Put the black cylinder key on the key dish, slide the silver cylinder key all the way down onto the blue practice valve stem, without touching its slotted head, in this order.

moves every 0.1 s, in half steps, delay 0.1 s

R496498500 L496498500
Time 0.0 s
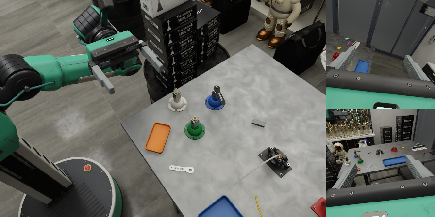C555 R393626250593507537538490408110e301705224 L477601337556508418419484443110e446676430

L500502504
L505510508503502503500
L517524517506506507500
L530538528511508510496
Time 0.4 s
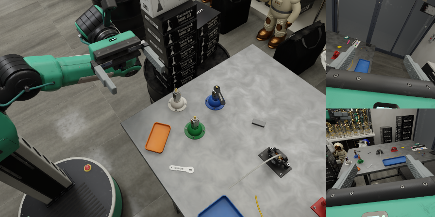C555 R393626250593507537538490408110e301705224 L478602339555510417419484444110e445677430

L543554539513510516500
L551566547517512517492
L556574551520514516500
L555574552522514515490
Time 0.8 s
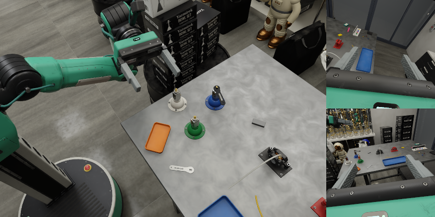C555 R393626250593507537538490408110e301705224 L488615347546525415416481449098e440683430

L555572552524514515500
L555572554525514513490
L556572555526514512500
L556572555526514510490
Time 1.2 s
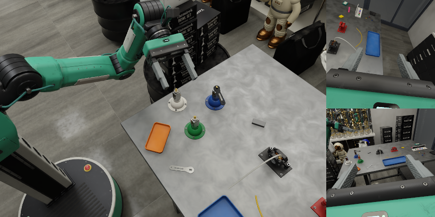C555 R393626250593507537538490408110e301705224 L501631358533543416413480455078e437684432

L556574555526512510500
L556574555527512508489
L558572556528514504500
L560572558530514500490
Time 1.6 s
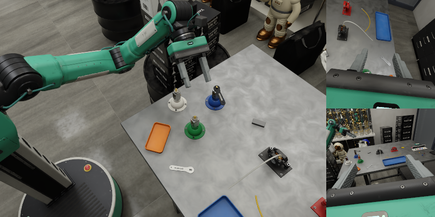C555 R393626250593507537538490408110e301705224 L515649371520562424409484462057e438676437

L560572558529514498500
L558570556529512496492
L558570556527512495500
L556570555527512495497
